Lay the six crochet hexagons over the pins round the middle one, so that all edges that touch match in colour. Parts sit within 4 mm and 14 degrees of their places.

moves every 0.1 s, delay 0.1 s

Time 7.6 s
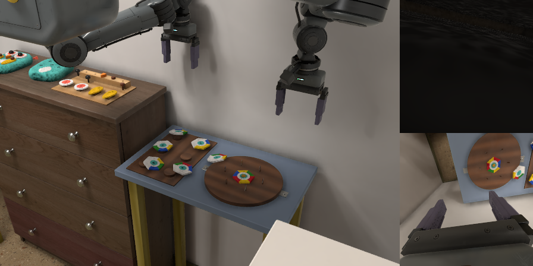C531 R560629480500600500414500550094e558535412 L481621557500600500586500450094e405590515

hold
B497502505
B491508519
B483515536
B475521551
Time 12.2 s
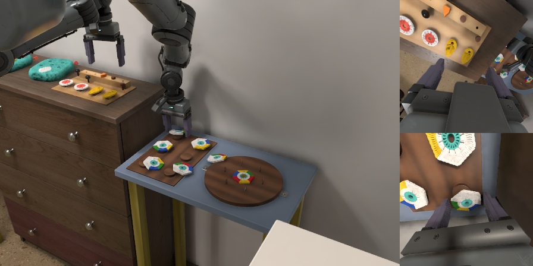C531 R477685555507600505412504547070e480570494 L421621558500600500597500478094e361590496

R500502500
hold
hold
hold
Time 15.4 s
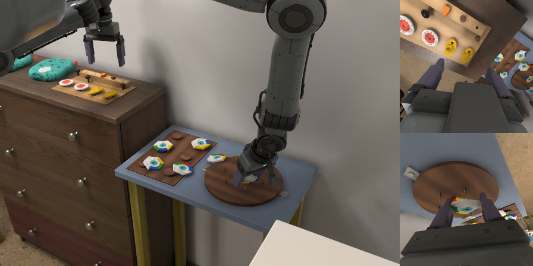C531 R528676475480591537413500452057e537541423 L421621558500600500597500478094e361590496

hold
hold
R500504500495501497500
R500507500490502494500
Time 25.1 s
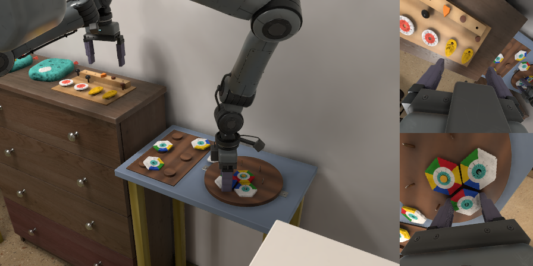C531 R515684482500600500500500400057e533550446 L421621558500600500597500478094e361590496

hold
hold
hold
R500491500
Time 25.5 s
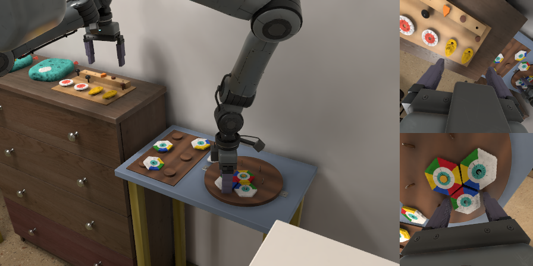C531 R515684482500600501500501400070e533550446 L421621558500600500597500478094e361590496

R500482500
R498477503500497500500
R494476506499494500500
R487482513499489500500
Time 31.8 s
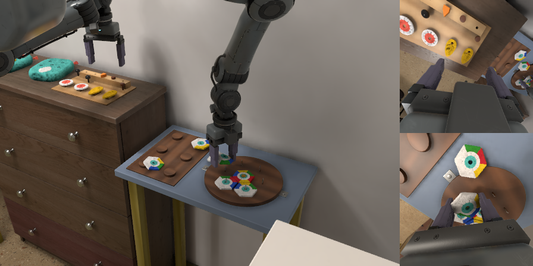C531 R514677498500600500587500549053e530544461 L421621558500600500597500478094e361590496

R501501499
hold
hold
R500505499500503500500
R501511499500505500500
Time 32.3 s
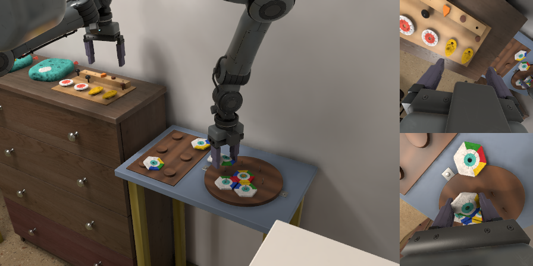C531 R515677498500600500586500551053e530544460 L421621558500600500597500478094e361590496

R500513499500504500500
R500512500
R501509500
R500506500500500500517
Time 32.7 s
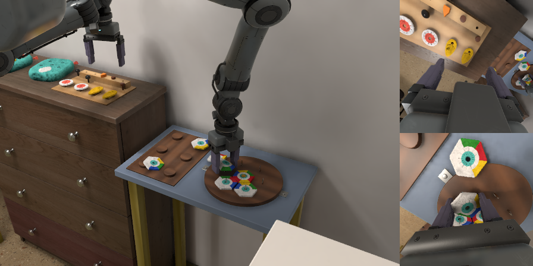C531 R515683497500600500589500546053e529548462 L421621558500600500597500478094e361590496

R500503501
hold
hold
hold
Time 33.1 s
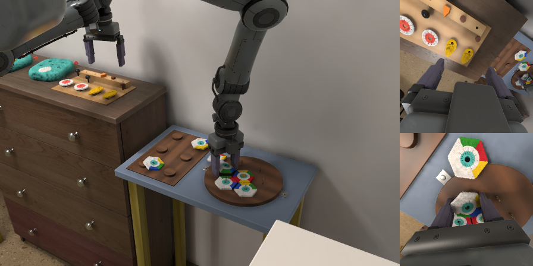C531 R515684498500600500589500546063e528549462 L421621558500600500597500478094e361590496

hold
hold
hold
R500492500
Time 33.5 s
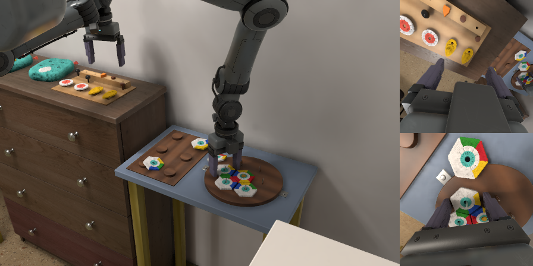C531 R515684498500600500589500546070e528549462 L421621558500600500597500478094e361590496

R500483500
R499477504501501500500
R496476509
R492481517502502501500
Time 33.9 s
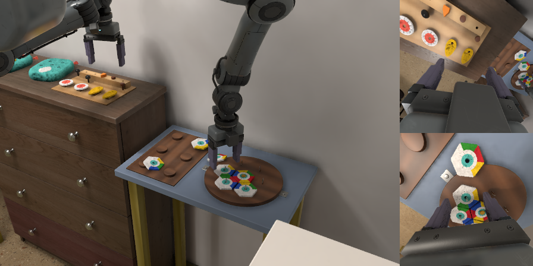C531 R514676499500600501589500545070e530545460 L421621558500600500597500477094e361590496

R488489526503504501500
R483496535504504502500
R479501543505504502500
R477504546506505502500
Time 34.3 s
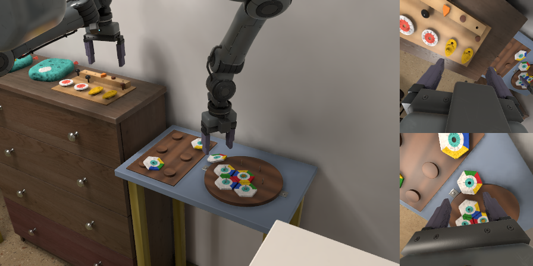C531 R508672512498600506591500540070e530544463 L421621558500600500597500478094e361590496

R477507545506505503500
R482508538505504502500
R486508529504504501500
R491507519503503501500
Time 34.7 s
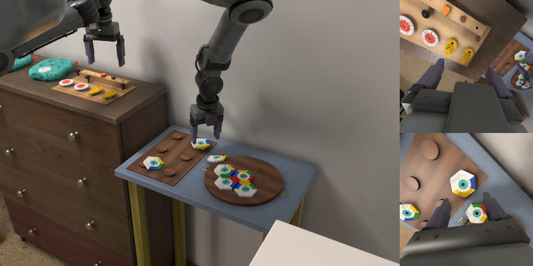C531 R499675530495599514594500534070e522550473 L421621558500600500597500478094e361590496

R494504512502501501500
hold
R500501501
hold
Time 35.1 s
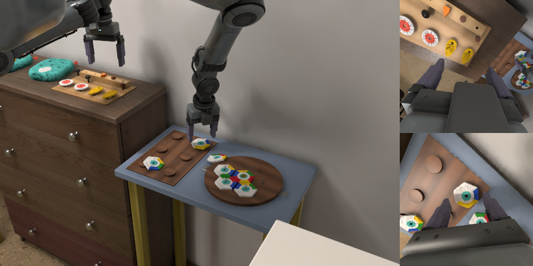C531 R497677535494598516595500532070e519552476 L421621558500600500597500478094e361590496

hold
R499506501
R499512502500501500500
R498514502
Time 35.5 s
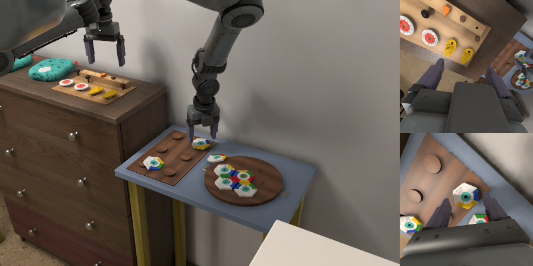C531 R497679535494598516595500532070e518553476 L421621558500600500597500478094e361590496

R499512503
R500509502
R500505501500500500487
R500503500
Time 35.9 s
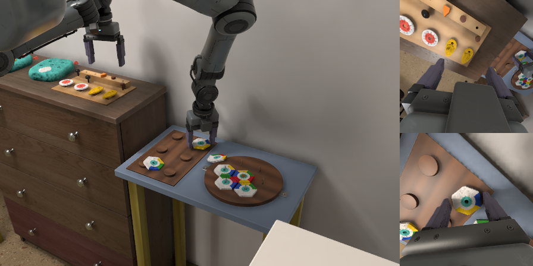C531 R497684536495598516595500531070e514557478 L421621558500600500597500478094e361590496

R500502500
hold
hold
hold
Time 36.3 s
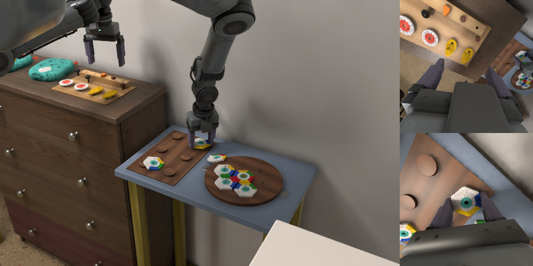C531 R497684536495598516595500531057e514558478 L421621558500600500597500478094e361590496

hold
hold
hold
R500491500
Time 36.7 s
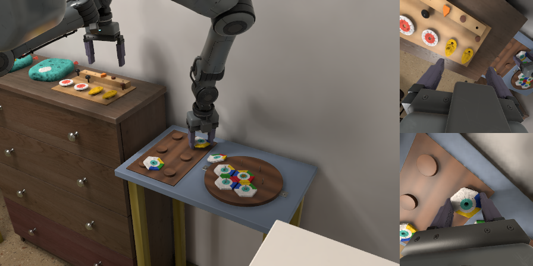C531 R497684536495599516595500531057e514558478 L421621558500600500597500478094e361590496

R500482499
R503476497500502500500
R505476492499505501500
R508482483498510502500
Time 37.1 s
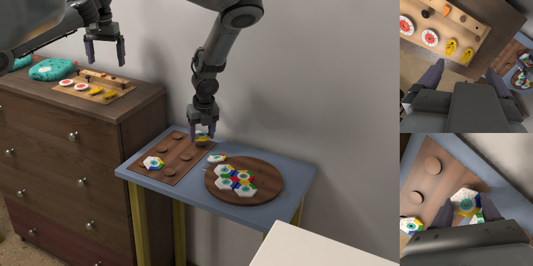C531 R497676535495599516596500529057e518553476 L421621558500600500597500478094e361590496

R511489473496515501500
R515495464495519501500
R520499460495520501500
R527502462495520501500
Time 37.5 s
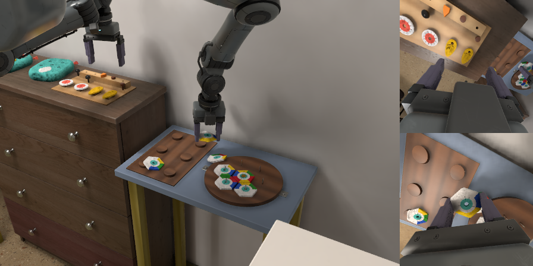C531 R503672522496599512600503505057e526549467 L421621558500600500597500478094e361590496

R531503469495520501500
R534505476495520500500
R536507481495520500500
R533509486495519500500
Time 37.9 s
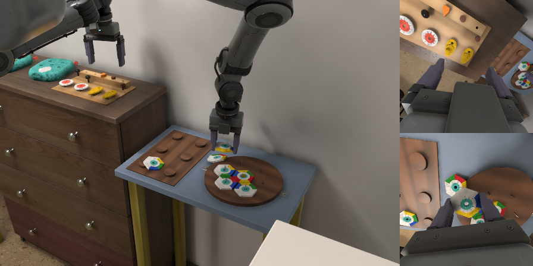C531 R517674509498600505596503474057e530548458 L421621558500600500597500478094e361590496

R527509493496517499500
R517507496498512499500
R509504496499507499500
R505502497e500498502
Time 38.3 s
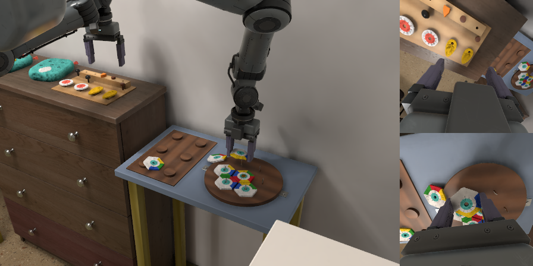C531 R527677505500600501588501453057e530550457 L421621558500600500597500478094e361590496

R502501499500501500500
hold
R500500500
R500501500
R500505501500502500500
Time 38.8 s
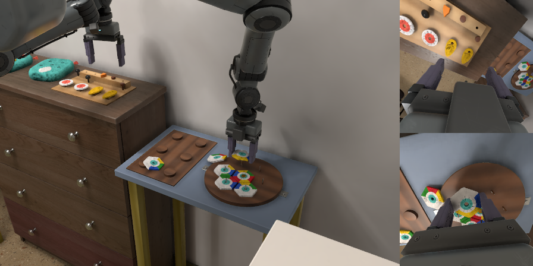C531 R528677505500600500587500451057e530550457 L421621558500600500597500478094e361590496

R500510501500503500500
R499513501500502500500
R499513501
R500510500
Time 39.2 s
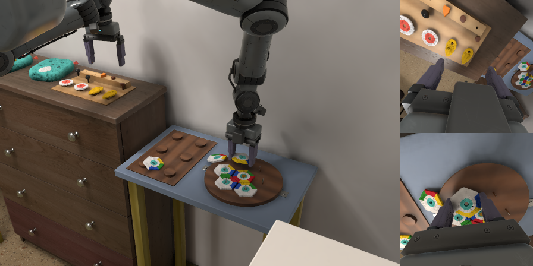C531 R528681505500600500586500449057e528552459 L421621558500600500597500478094e361590496

R500506500500500500513
hold
hold
hold
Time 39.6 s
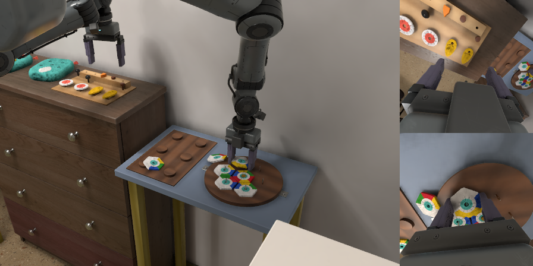C531 R528684505500600500586500448057e526555460 L421621558500600500597500478094e361590496

hold
hold
hold
hold
R500492500
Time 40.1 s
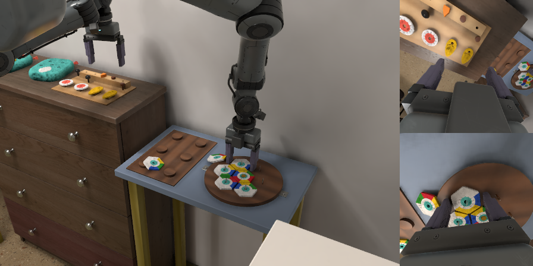C531 R528684505500600500586500448070e527554460 L421621558500600500597500478094e361590496

R500483500
R497477501500497500500
R490476501500493501500
R479482501501487502500
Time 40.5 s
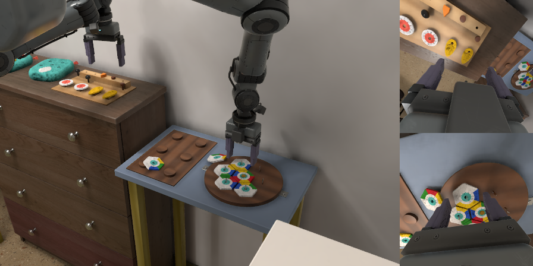C531 R528678505500600500587500450070e529550458 L421621558500600500597500478094e361590496

R470490501501482503500
R458495502502478504500
R450499502503476504500
R446501501503475504500
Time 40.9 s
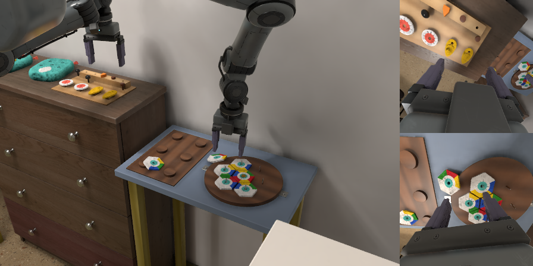C531 R515672506495600502596505474070e531547456 L421621558500600500597500478094e361590496

R445501501504475504500e494503513
R446500503505476504500
R448501503505476504500
R447505502505476504500
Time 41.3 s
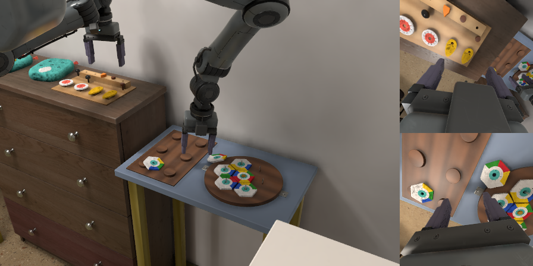C531 R491672507489599505599511513070e529548462 L421621558500600500597500478094e361590496

R448507502505476504500
R455508501505477503500
R466508501505480502500
R478507501504486501500
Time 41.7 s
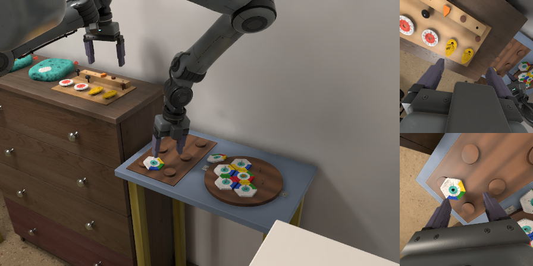C531 R468675508481598507587513548070e523553469 L421621558500600500597500478094e361590496

R487504501503492501500
R494502500501496501500
hold
hold
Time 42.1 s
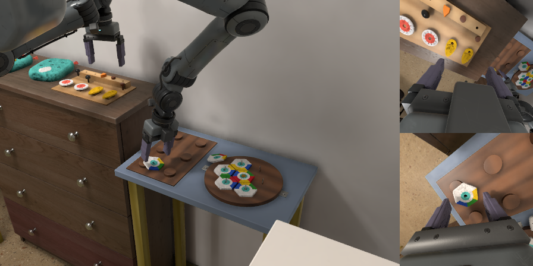C531 R461677508479597508578512561070e520556471 L421621558500600500597500478094e361590496

hold
hold
R498505499
R497511499
R496514499
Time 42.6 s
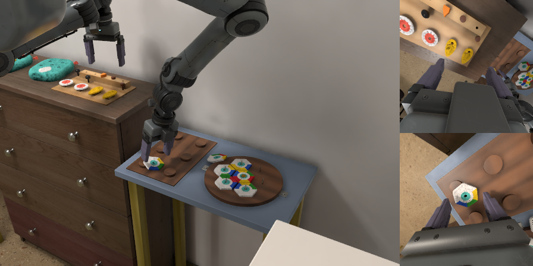C531 R461678508478597508578512561070e519556472 L421621558500600500597500478094e361590496

R497513501
R498509501
R499505500500499499487
R500503500
